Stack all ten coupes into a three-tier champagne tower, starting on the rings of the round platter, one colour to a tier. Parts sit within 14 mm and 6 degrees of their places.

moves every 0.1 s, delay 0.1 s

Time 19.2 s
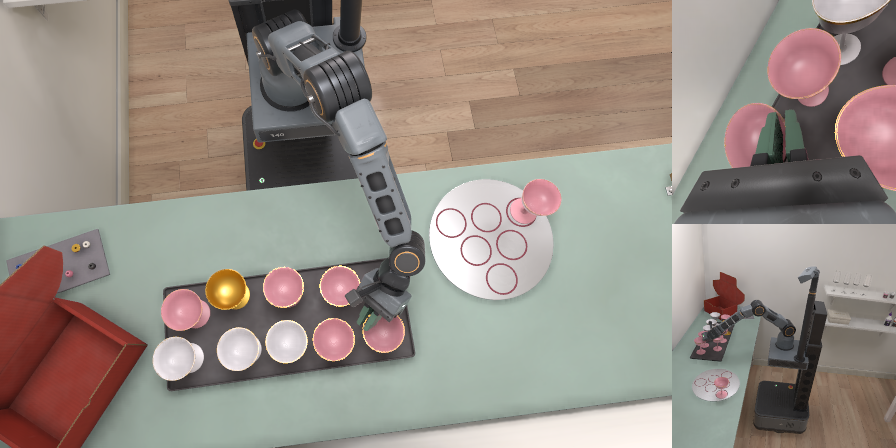C575 R513760268463568436428523565008e497684364

R531479517500492500500
R539485521500489500500
R542490523500488500500
R544494524500488500500
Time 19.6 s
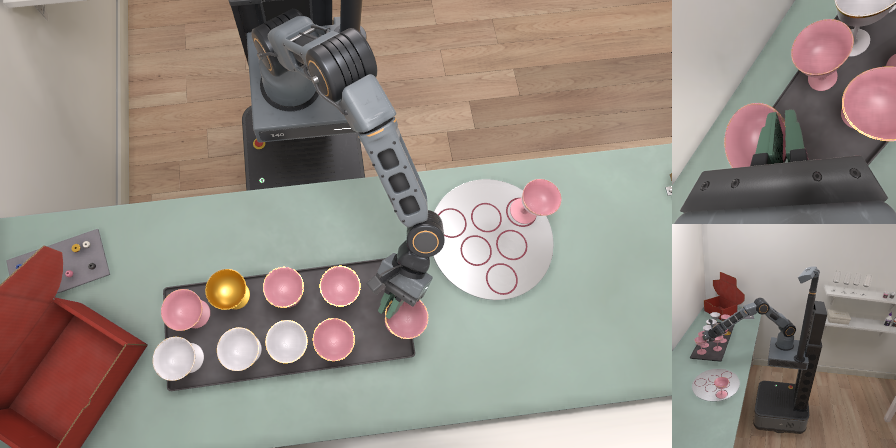C575 R526751275471568432420522556008e499678371

R546497524500488499500
R546499524500488499500
R545501525500488500500
R545501525500488500500
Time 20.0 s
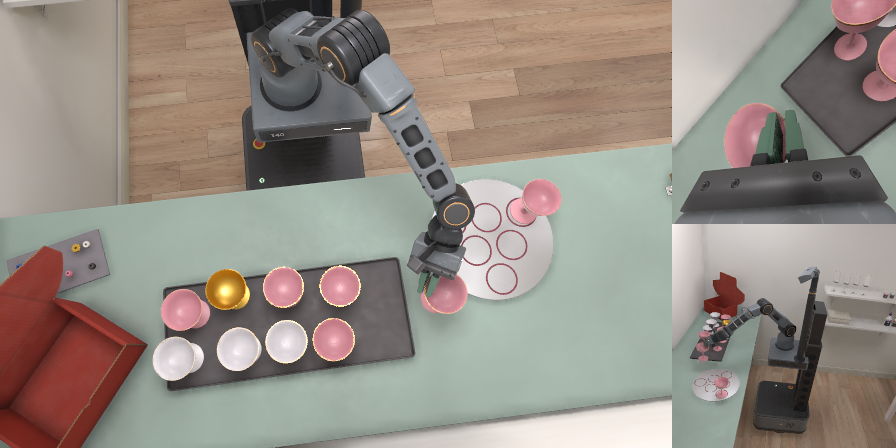C575 R546750285484568428411523541008e504676377

R545501525500488500500
R545501524500488500500
R545501524500488499500
R545500525500488499500
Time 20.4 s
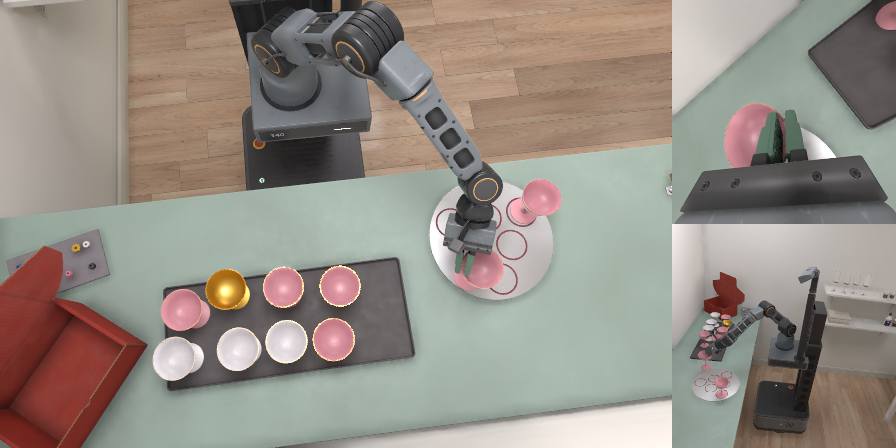C575 R566750296497568426405522524008e511678382

R544501525500489500500
R543503524500489500500
R541505523500490500500
R532508518500492500500
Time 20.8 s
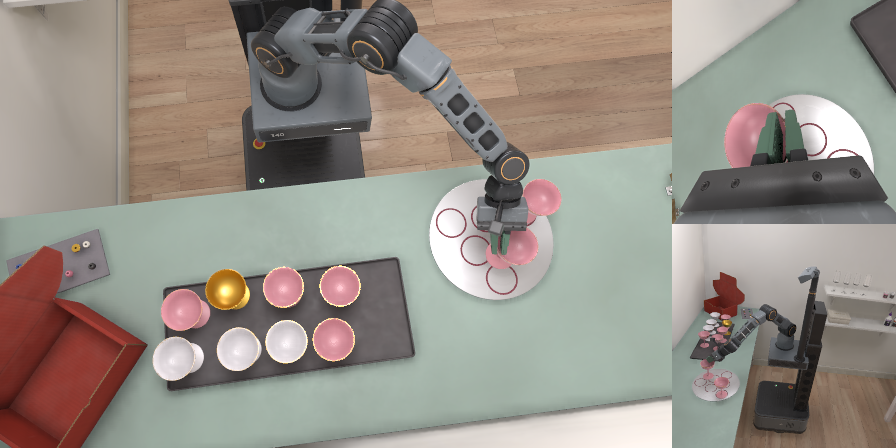C575 R586751307510568427403522507008e517681386

R523512513500494499500
R513512507500496499500
R506509503
R501504501500499500500
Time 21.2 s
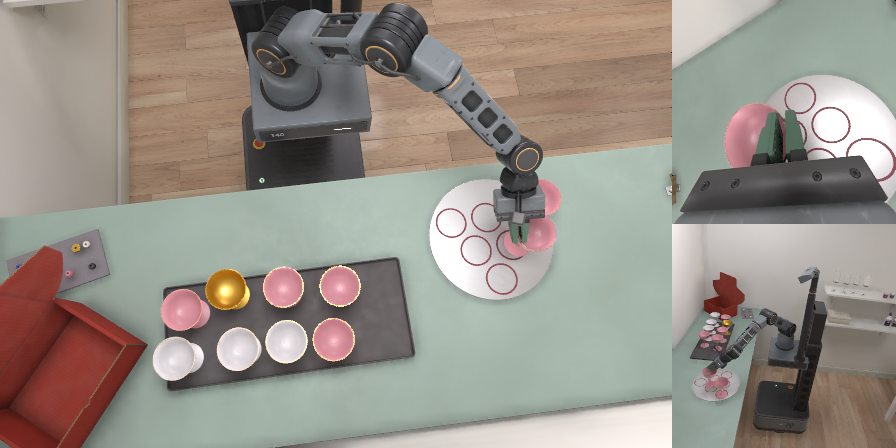C575 R597756313517568428403522497008e522685387

hold
hold
R500500500
R500501500
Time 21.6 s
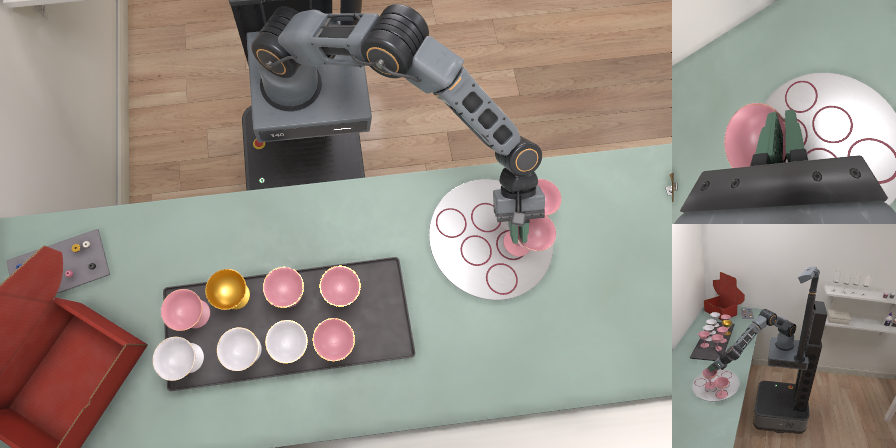C575 R598757313518568428403522496008e523686387

R499505501
R499509501
R500511501
R500512500500500499500
